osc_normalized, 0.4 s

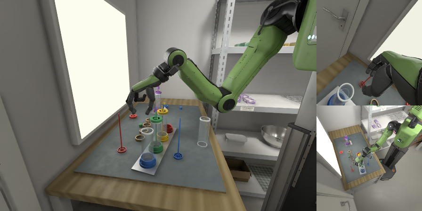R 565 -230 222, 9 2 -100, 95 -31 8, 33, tips 15 24 124, 23 72 125, 7 72 125, -10 40 66. Base. Camera 632 269 412, -25 -92 -32, -97 26 0

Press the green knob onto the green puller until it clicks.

[0.141, -0.507, -0.188, 0.088, -0.047, -0.448, 0.49, 0.001, 0.055, -0.011, -0.001, -0.035, -0.005, -0.001, -0.033, -0.005, 0.000, -0.003, -0.008, 0.000, 0.000, 0.000]
